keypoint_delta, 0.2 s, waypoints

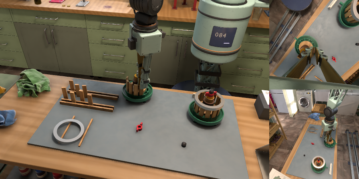R 40 570 766, 0 100 0, 35 0 -94, 14. Camera 687, 1 62 78, 100 -1 0

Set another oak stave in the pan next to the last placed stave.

R500476500501500500499500500
